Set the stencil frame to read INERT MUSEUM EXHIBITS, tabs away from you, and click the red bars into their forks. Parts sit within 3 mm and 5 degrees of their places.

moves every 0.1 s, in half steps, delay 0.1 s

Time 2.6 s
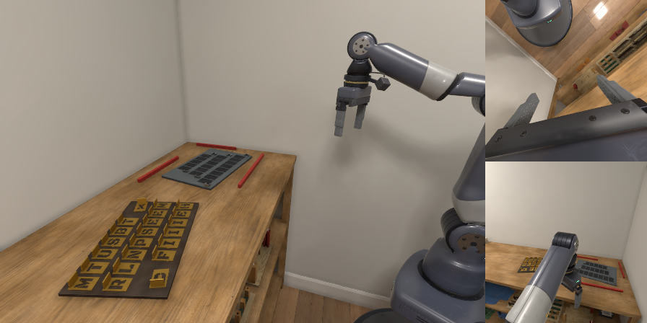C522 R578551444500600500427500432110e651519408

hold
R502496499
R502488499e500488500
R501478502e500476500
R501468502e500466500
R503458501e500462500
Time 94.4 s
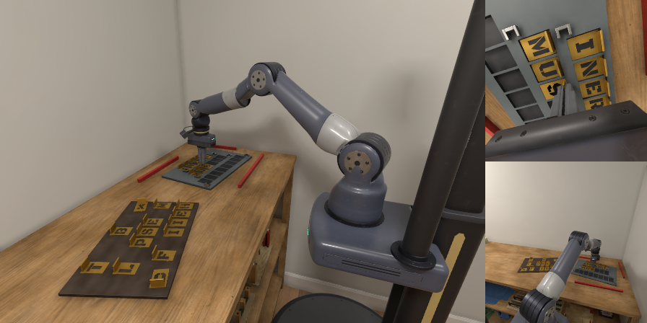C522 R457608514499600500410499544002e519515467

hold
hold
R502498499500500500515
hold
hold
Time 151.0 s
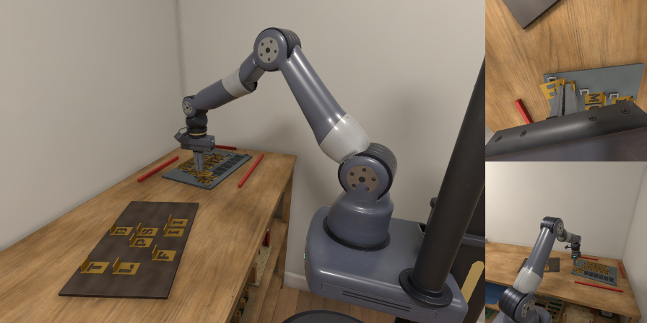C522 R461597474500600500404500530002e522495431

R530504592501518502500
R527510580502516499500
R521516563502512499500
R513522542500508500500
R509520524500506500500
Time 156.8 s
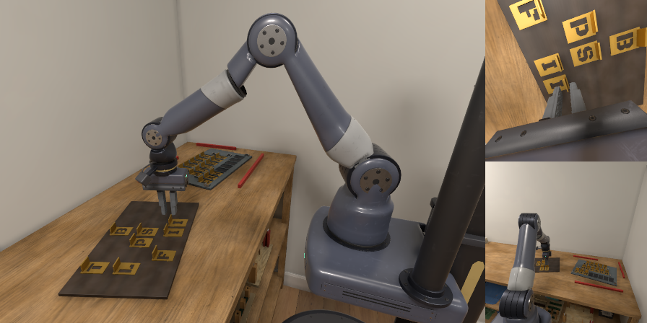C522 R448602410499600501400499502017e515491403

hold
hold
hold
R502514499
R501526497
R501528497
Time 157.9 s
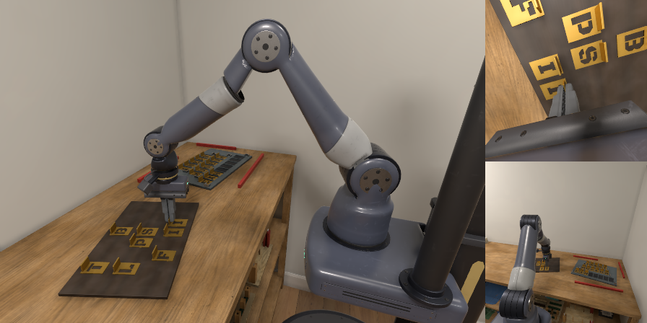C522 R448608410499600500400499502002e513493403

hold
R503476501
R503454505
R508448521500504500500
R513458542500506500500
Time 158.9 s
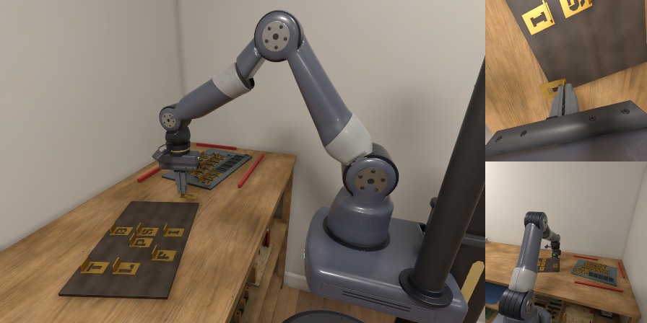C522 R454597434499600500401499513002e520488412

R528500606500514500500
R529500608502514499500
R530498605502514499500
R530498605502514499500
R528498606501514502500
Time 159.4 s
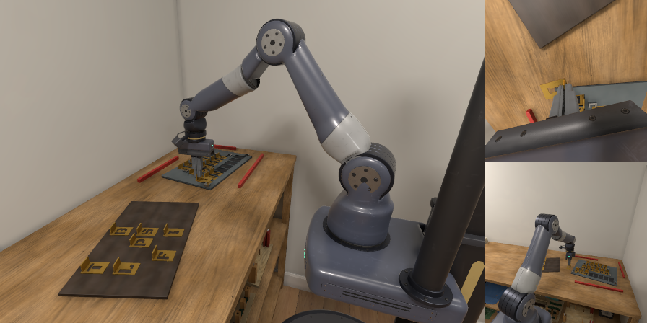C522 R461596463500600500403500526002e523491425

R528500606501514502500
R529498604500514500500
R529502604502514499500
R529504604502514499500
R525512590500512500500
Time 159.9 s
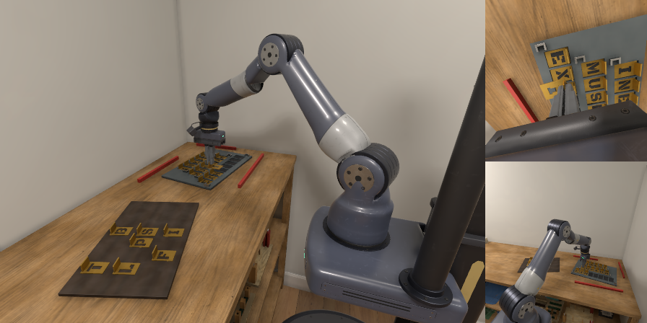C522 R469597492500600500408500538002e525497440

R519516573500508500500
R512520549503506501500
R508518527
R504510509
R503502501500500500500
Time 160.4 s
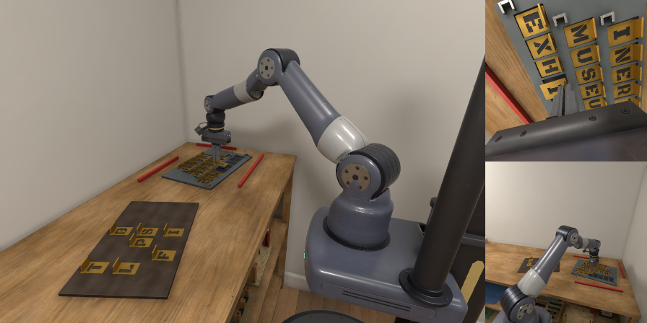C522 R473602506499600501410499544002e525506450

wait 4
R501498497
R500498496
hold
hold
hold
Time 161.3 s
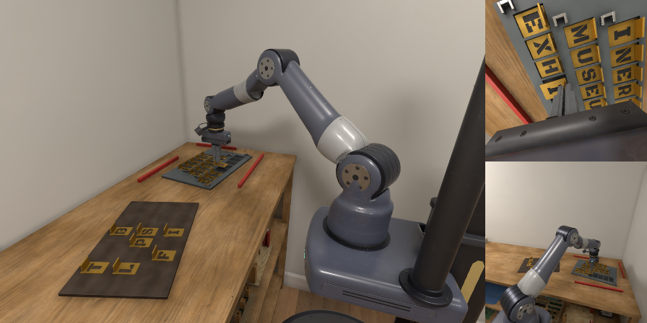C522 R472602506499600501410499544002e525506450

R502512499
R503524501500502500500
R503526501
R502518499
R502514499
R502512499
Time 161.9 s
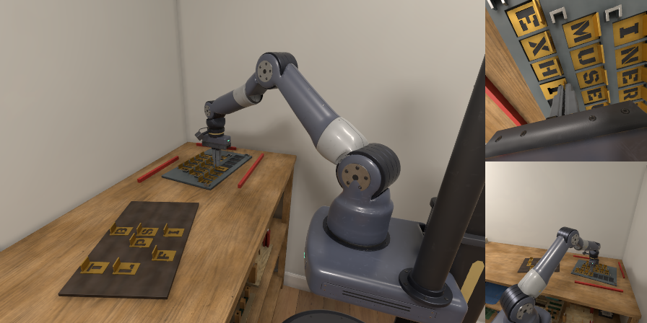C522 R473607506500600500411499545002e524508451

hold
hold
hold
R502498499500500500515
hold
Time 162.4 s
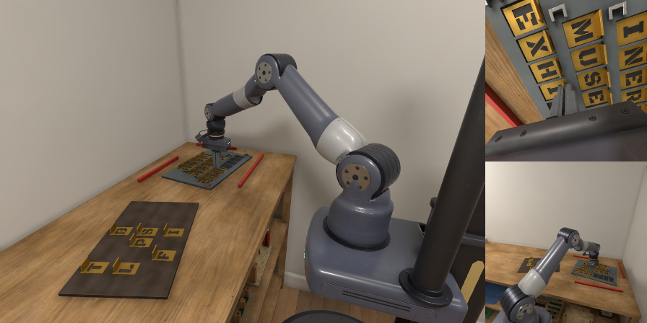C522 R473609506500600501411499545002e524509452

hold
hold
R501484497
R501460497
R497446488500498500500
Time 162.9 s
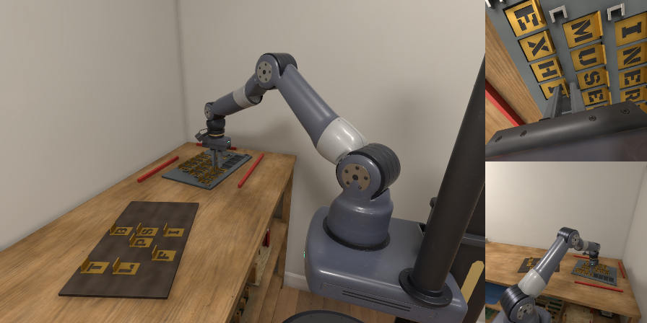C522 R473607506500600500411500545017e524508451

R487448473500496500500
R472462449500494500500
R457478423500492500500
R449490407500490500500
R448494403500488500500
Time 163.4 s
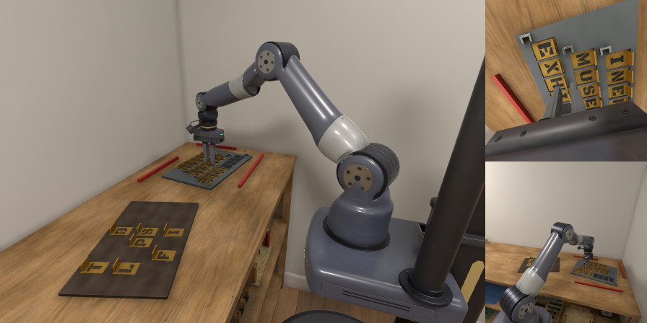C522 R464597490500600501408499539017e522500441

R448498405500488500500
R447498406500488500500
R447500406500488500500
R448500405498490501500
R449498407498490501500
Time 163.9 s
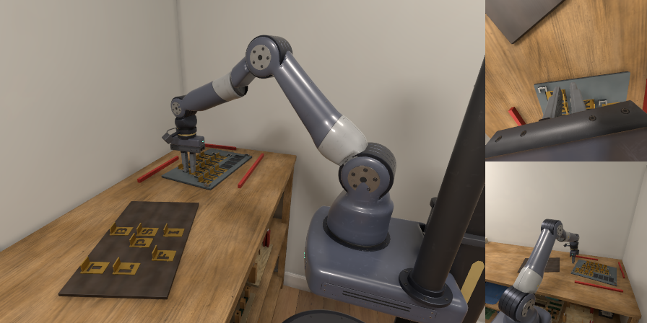C522 R450597467500600501404500529017e517499431

R447498406500488500500
R447498406500488500500
R447498408498488501500
R447498406498488501500
R447498406501490502500
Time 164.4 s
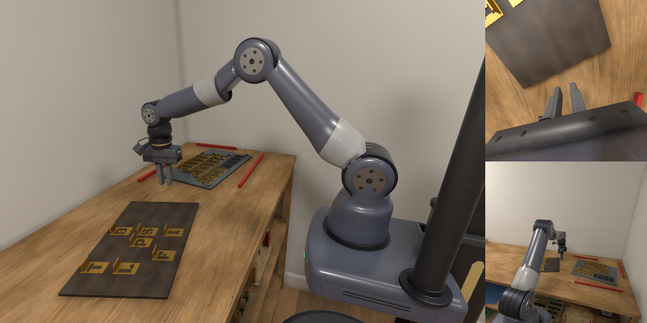C522 R435597441500600500402500519017e509500419

R449498407501490502500
R449498407498488501500
R447500408498488501500
R447502406500488500500
R452506412500490500500
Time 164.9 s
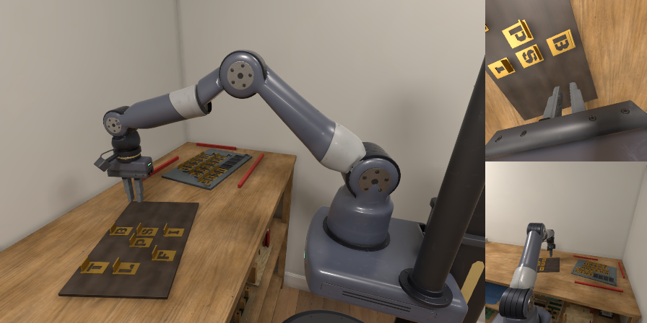C522 R421597416500600501400500509017e501507407

R459512427500492500500
R471518447498494501500
R482520466499496503500
R493514486
hold
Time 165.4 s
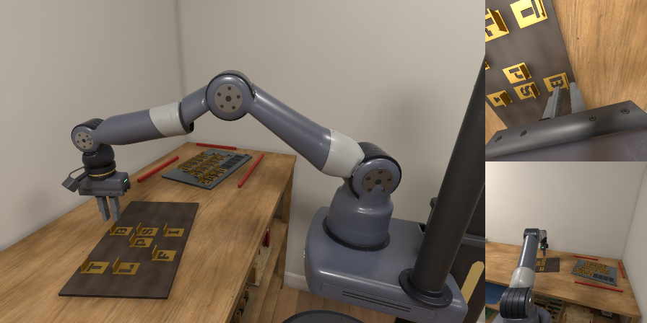C522 R412601400499600501400499502017e494517398

hold
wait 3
R502498504
hold
hold
hold
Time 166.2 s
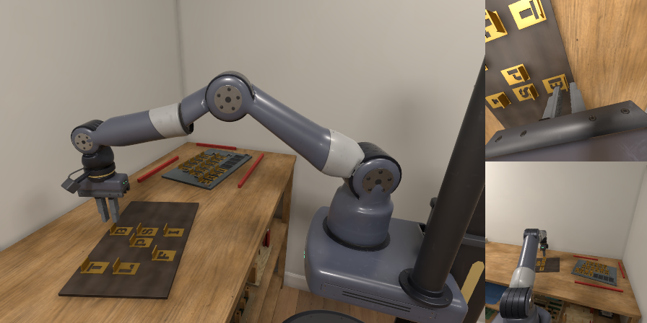C522 R412602400499600501400499502017e494517398

R504514500499498498500
R504528500
R503528501
R503518501
R503508501
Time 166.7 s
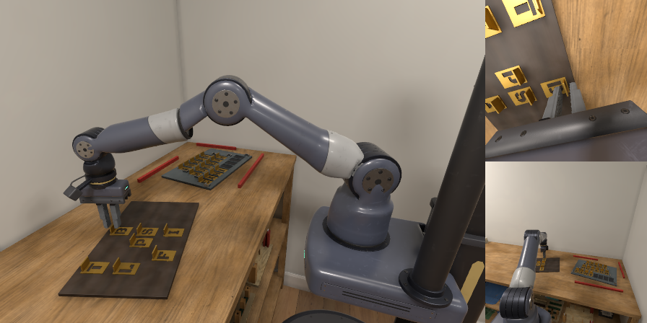C522 R412607400500600500400500502017e492520398

hold
hold
R503498501500500500483
R503500501
hold
hold
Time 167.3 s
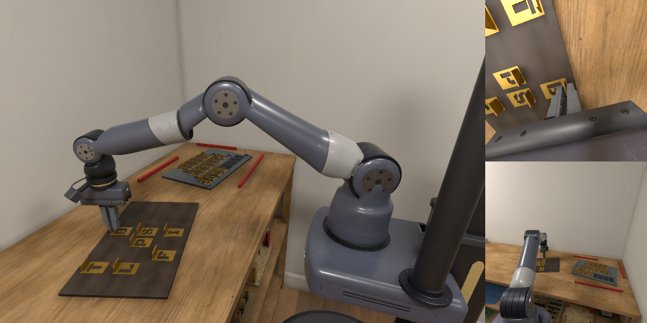C522 R412608400500600500400500502003e492520398

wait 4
R502500499
hold
hold
hold
R503476501
R504454505
R513448518501502502500
R524458537500504500500
